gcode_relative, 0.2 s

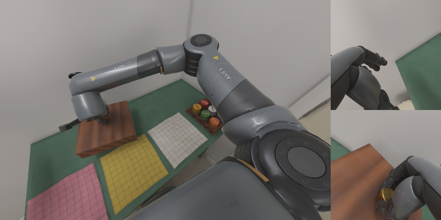R 523 92 962, 8 -1 -100, 99 11 8, 15, tips 16 29 123, 25 60 125, 6 60 124, -14 43 56. L 420 438 1059, 0 -1 -100, -96 -26 0, 96, tips 17 13 122, 29 -106 123, 6 -107 125, -18 -107 121. Base. Head -26 49. Camera 121 -34 1380, 59 -29 -75, -44 -90 0

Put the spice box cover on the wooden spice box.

T1 G91 G1 X-1.5 Y-24.9 Z0.1 A0.3 B-0.1 C-4.8 S0.1
